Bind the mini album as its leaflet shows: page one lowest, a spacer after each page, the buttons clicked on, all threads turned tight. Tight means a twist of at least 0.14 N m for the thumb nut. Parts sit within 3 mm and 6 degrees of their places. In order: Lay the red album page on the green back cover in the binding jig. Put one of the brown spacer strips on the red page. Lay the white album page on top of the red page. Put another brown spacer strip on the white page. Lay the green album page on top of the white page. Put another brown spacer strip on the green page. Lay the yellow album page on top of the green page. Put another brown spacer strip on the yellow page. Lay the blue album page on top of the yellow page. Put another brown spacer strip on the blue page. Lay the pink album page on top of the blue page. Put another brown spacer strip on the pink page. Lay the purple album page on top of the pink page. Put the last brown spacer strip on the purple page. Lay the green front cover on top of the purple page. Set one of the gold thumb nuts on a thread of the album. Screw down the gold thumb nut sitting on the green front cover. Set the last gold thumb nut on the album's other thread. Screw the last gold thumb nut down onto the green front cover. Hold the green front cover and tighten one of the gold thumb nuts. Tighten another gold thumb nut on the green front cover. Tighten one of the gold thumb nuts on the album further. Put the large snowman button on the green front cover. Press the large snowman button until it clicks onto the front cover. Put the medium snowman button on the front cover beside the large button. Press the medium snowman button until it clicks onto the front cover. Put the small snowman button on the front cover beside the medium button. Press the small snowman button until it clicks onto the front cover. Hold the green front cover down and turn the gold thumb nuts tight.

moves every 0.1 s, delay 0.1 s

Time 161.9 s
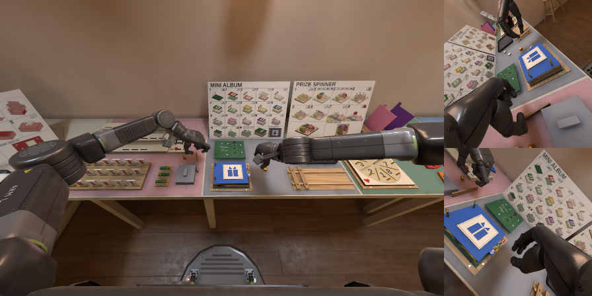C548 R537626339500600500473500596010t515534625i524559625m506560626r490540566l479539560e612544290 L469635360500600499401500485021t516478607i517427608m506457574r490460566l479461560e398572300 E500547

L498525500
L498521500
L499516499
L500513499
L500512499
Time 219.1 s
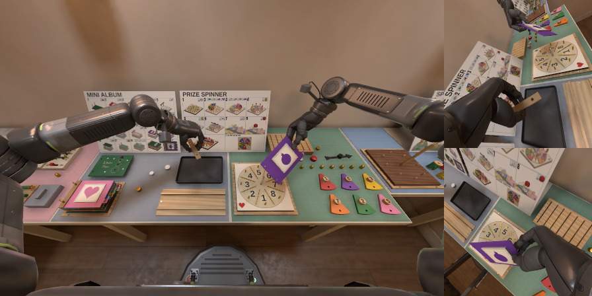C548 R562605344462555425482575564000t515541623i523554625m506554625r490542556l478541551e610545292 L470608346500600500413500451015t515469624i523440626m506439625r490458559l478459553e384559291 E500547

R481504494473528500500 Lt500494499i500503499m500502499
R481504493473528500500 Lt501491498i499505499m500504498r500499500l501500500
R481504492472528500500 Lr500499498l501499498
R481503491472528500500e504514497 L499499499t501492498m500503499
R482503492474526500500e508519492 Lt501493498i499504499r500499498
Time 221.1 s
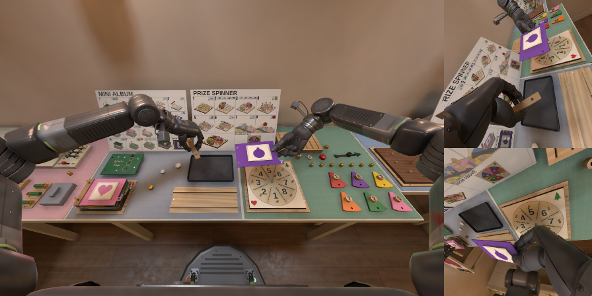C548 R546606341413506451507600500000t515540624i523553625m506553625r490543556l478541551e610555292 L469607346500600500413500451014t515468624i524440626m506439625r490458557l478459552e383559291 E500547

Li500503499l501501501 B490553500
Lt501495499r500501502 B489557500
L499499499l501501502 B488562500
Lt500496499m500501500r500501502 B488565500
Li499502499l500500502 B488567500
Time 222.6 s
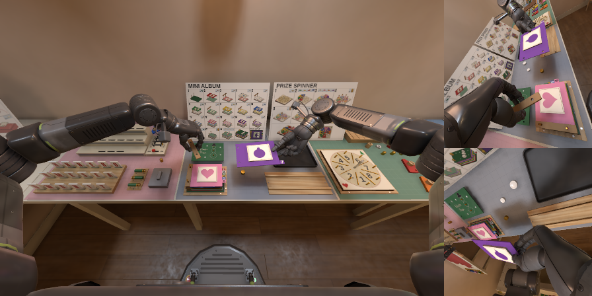C548 R546606341413506451507600500000t514540624i523553625m506553625r490543556l478541551e611555292 L470608346501600500413500451014t515469624i524440626m507439626r490459559l478460554e384559291 E500547

Li499502499l501501502 B492543500
Lm500501499r500501502 B493536500
Lt501496499r500500502 B495530500
Lt501495499 B496523500
Lt501492498i500504499m499503499r500500499 B497516500
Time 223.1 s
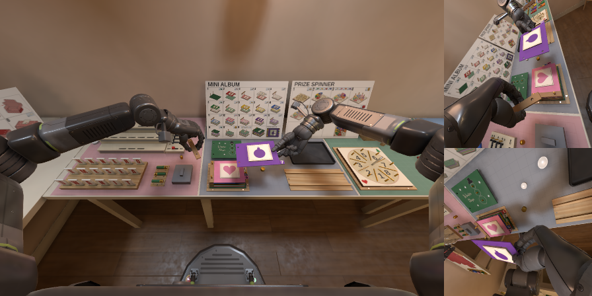C548 R547606341413506451507600500000t514540624i523553625m506553625r490543556l478541551e610555292 L471608346501600500413501452015t515469624i523440625m507439625r490459561l479460555e384559292 E500547

Lt501490498i500505499m499504499r500499498l500499498 B498509500
Lr500499497
Ll500499498
Lt501493498m500503499r500499497l500499498
Lt501495498i499504499r500500499
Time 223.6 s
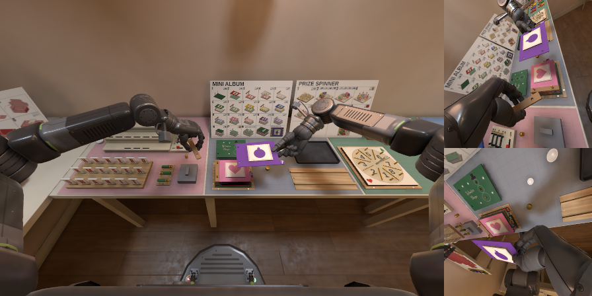C548 R546606341413506451507600500000t514540624i523553625m506553625r490543556l478541551e611555292 L470608346500600500413500452014t515468625i524440626m506439625r490458559l478459553e384559292 E500547

Lt500496499i499503499m500502499r500500501l501500500
Lt500497499r500501502l501501502
Li500502499r500501503l501501503
Lt501496499m500501500r500501503l500501503
Lt501494499
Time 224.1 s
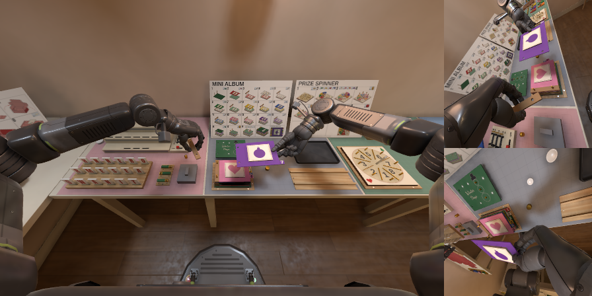C548 R546606341413506451507600500000t514540624i523553625m506553625r490543556l478541551e611555292 L470608346500600500413500451015t515470624i524440625m506439625r490459560l479459554e384559291 E500547

Lt501492498i499504499m500503499r499500500l500501500
R494503499 L500501503500503500500r500499498l500500499
R481514500 L501508512500509500500t501494498l500499498
R470523502499499501500 L501514521500514500500i499504499m500503499
R466527502 L501516525500517500500i499503499m500502499
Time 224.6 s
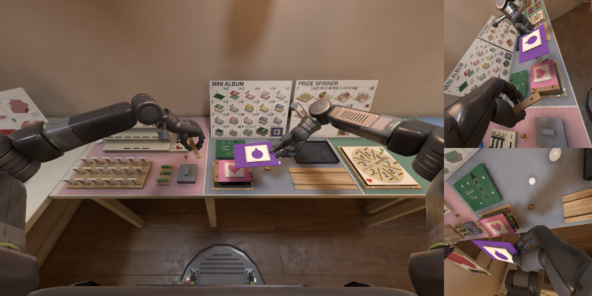C548 R541611341413506451507600499000t514540624i523553625m506553625r490543556l478541551e607558296 L470610350500600500409500459015t515469624i524440626m506439625r490458560l478459554e387561295 E500547

R468525502499500500500e482521512 L501515525501517500500t501493498i499504499m500503499
R473522500 L502514523501516499500t501491498m500504499r500500499
R480520499500500500500 L502514523501516500500t501490497i500505498m500504498r500500498l501500499
R485519499 L502515524501517500500r500499497l500499498
R490515499 L502513520501514500500t501492498
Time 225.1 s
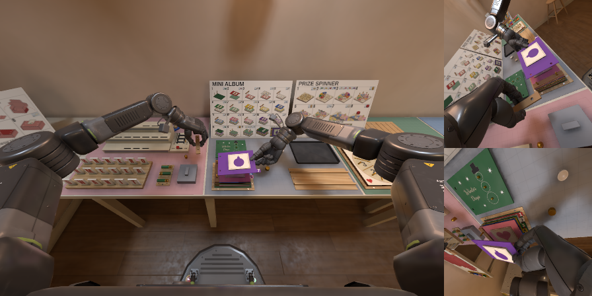C548 R527624342414504450506600498000t514540624i523553625m506553625r490543556l478541551e599567300 L471619363500600499401500490014t515468624i524440625m507439625r490458558l478459553e402568304 E500547

R495508499i499494498m500494497 L501507510501508500500t501491498i499505499
Lt501488497i498507498m499506498
Ll501500499
Lt501489497i499506498m499505498
Lt501491498i499505499m500504499
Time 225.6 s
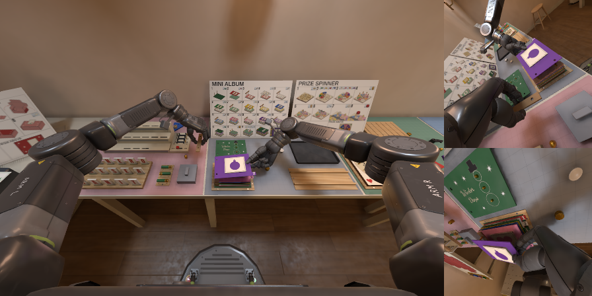C548 R525627342414504450506600498000t514540624i523554625m506553625r490543556l478541551e598569300 L472622367501600500400501500014t515468624i523440625m506439625r490457556l478458551e406569306 E500547

R500499500 Lt501492498i500504499m500503499
R500500500 Lt500493498
R500501499500501501500 Lt500495499i500504499m500502499r499500501l500501501
R500502499 Lt500496499i499503499r500501502l500501502
R500502499501501500500 Lt500496499i499502499m500501499r500501503l500501503
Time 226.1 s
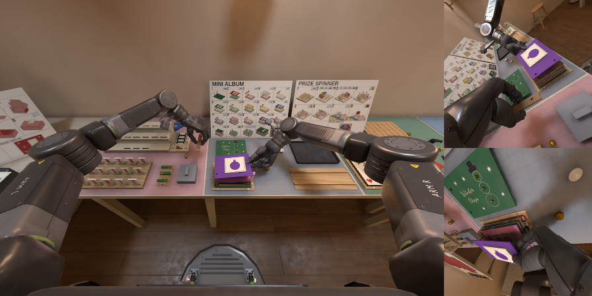C548 R525628342413504451506600498000t514540624i523554625m506553625r490543556l478541551e598569300 L472622367500600500400500500015t515469624i524440626m506439625r490457557l478459551e406569305 E500547

R500502499 Lt500497499r500501503l501501503
R500504499 Lm500501500r500501503l501501503
R500504499 Lt501494499m500502500
R500504499 Lt501490498i500504499m500504499r499500500l500499500
R500504499 Lt501489497i500505499m500505498r500499497l500499498
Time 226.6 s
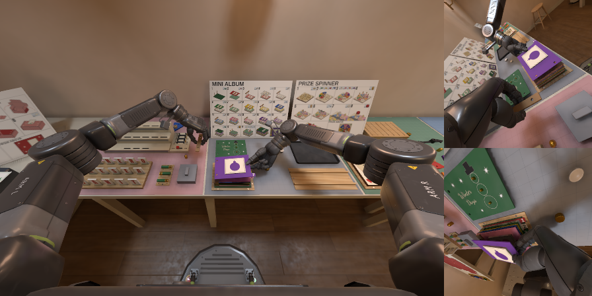C548 R525630342413504451506600498000t514540624i523554625m506553625r490543556l478541551e597571300 L472622367500600500400500500015t515469624i523440625m507439626r490459561l479460556e406569305 E500547

R499504499 Lt501492498
R499502499 Lt501494499i499504499m499503499l500499498
Lt501496499i499503499l500500499
Lt501496499m500502499r500500501l500500501
R500499499 Lt501497499i500502499r500501502l501501502
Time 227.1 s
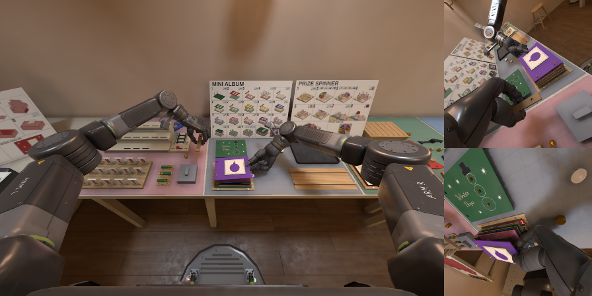C548 R525632342413504451506600498000t514540624i523554625m506553625r490543556l478541551e597571300 L472622367500600500400500500015t515469625i524440626m506439626r490458558l478459553e406569305 E500547

Lm500501499r500501503
R501501499 Lt500497499i500501500r500501503l501501502
R501502499500500499500 Lt500495499i499502500l500501502
R501502498500500498500 Lt500492498i499504499m500503499l500500501
Lr500499498l500499499
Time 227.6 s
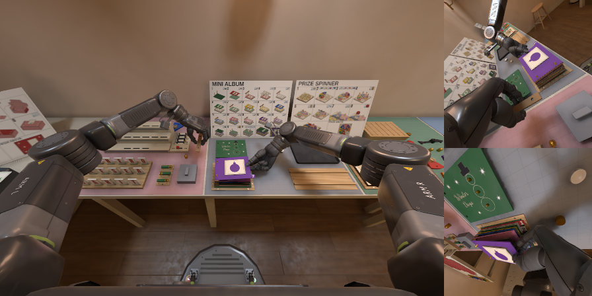C548 R525633342413505451506600498000t514540624i523553625m506553624r490543556l478541551e597572300 L472622367500600500400500500015t515469624i524439626m506439625r490459562l479460556e406569306 E500547

Lt501493498l500499498
Lr500500497
Lt501494498r500500498l500500499
Rt501509497i500496498m499496498 Lt501494499
Rt500503499i500499499m500499499
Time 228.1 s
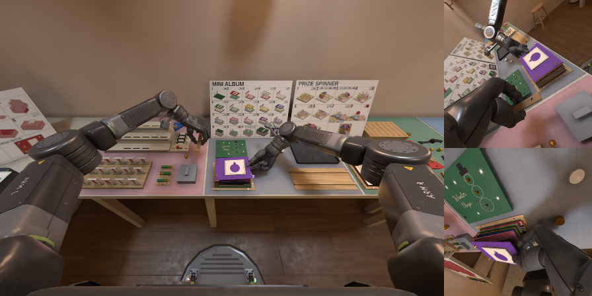C548 R525633342413506451508600499000t514540624i523553625m506553624r490543556l478541551e597571300 L472622367500600500400500500015t515469624i524440626m507439625r490459559l478459554e406569306 E500547

Rt500499500i500501500m500501500 Lt501492498l500500499
R500499499t500499500i499502500m500502500 Lr499499499
Rt500499500i500502500m500503500 Lt501493498
Rt500498499i500503500m500504500 Lt501495498i500503499m500502499
Lt501495499r500500501l501500501
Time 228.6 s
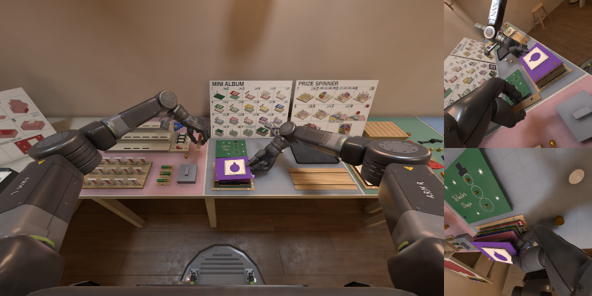C548 R525633342413506451508600498003t515537624i523556625m506553624r490543556l478541551e597571300 L472622367500600500400500500015t515469624i524440626m507439625r490458558l478459553e406569306 E500547

Rm501505501
Lt501491498i499505499m500504499
Rm501505501 Lt501489497r500500499l500499499
R499499499501500499500m501505502 Lt501490498r500499498l500499498
R499498499504500495500m500506502 Lt501492498i499504499m499503499
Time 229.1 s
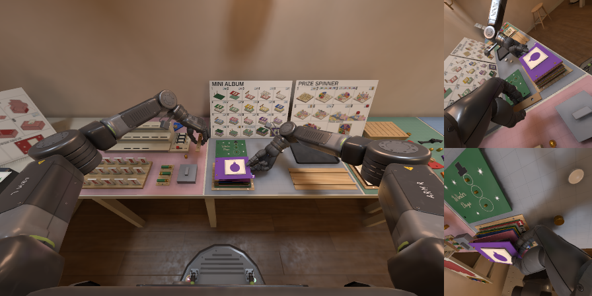C548 R525633342413506451508600498005t514536623i523557625m506555623r490543556l478541551e597571300 L472622367500600500400500500014t515468624i524440626m507439625r490458559l478459553e406569306 E500547

R499497499507499491500m500506503 Lt501494499r500500499
R498497498508499489500t500500501m500506503e503481503 Lt501496499i499503499m499502499r500501501l501501501
R498497498508499489500 Lt501497499r500501502l501501502
R498497498508499489500 Li500502499m500501499r500501503l501501503
R498497498508500489500 Lt500497499r500501503l500501503
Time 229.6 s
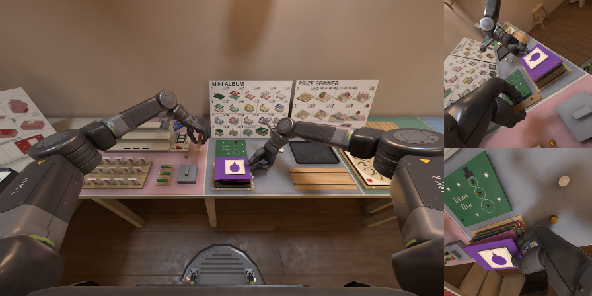C548 R525633341417527452525596511007t514536624i523557625m506559625r490543556l478541551e599563300 L472622367500600500400500500015t515469625i524440626m506439625r490458559l479460554e406569306 E500547

R498497498508500489500 Lr500501503
R498497498508499489500m501501500 Lt500494499i499503499m500502500
R498497498508499489500m500498499 Lt501491498i499504499m500503499r500500499l500499499
R499496498507499490500m500497498 Lt501490498i499505499m500504499r500500497l501499498
R504496500504500494500e497487502 Lt501491498
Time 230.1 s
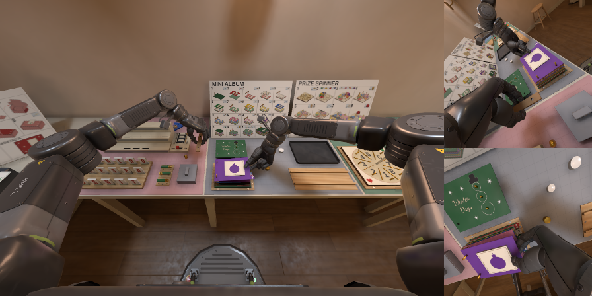C548 R525633341426552457545585526007t515536624i523557625m507559625r490543556l478541551e599553301 L472622367500600500400500500014t515468624i524440626m506439625r490459561l478460555e406569305 E500547

R509498501501500498500m500498499 Lt500493498i499505499m500503499r500499497l500499498
R511498502m500499500 Lt500495498i499504498m500502499r500499499
R513495503 Lt500496499i500503499r500499500
R516489504501499499500 Lt501496499i500502499r500500502l501501502
R517484503503496498500 L502499496t501495499
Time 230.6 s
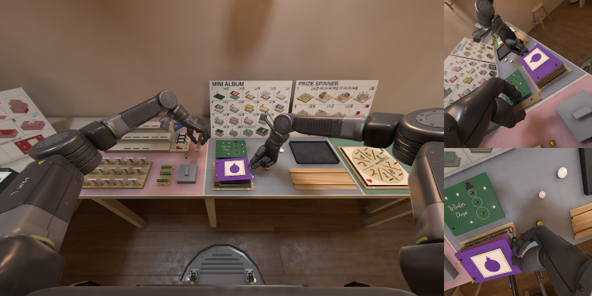C548 R531631343428555458547584528007t515536624i523557625m507557624r490543556l478541551e601550300 L472622367500600500400500500015t515469624i524440626m506439625r490458559l478459553e406569305 E500547

R513485501510488496500i500501501m500501501r500498504l500500503 L509499486500499501500t501493498i499503499
R508488499516481494500t500499500r500499503l500499503 L516500477
R503492497520476492500r500498507l501498506 L519500473500498501500r500500499l500500499e491497496
R501494497521474491500m500501500r500499504l500499504 L519500472t501493498i500504499m500503499
R500495496521474491500l500500503e501484497 L519499472500498500500t501491498i499505499m500504499r500499498l500499498e497501499
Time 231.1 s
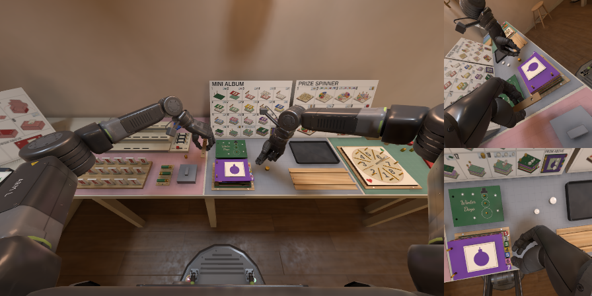C548 R537626343451575455539565566008t514535624i523558626m507558625r490541562l479540556e604543297 L480622356499600500400499498015t515469624i524440626m506439625r490459560l479460554e402568304 E500547

R500496495522474491500i501501500r500500502l500500502 L520500472500498500500r500499498l500499498e496499498
R500496494522473491500r500500502 L520500472500498500500r500499497
R500497494522473491500r500500502 L519501473t501492498l500500498
R500497494522474491500r500500502l500500501e512505491 L516503477499499501500t501494499i500504499m500503499r499500499l500500499
R501497493522474491500r500500502 L512508482499499501500t501496499m500502499r499501501l500500501
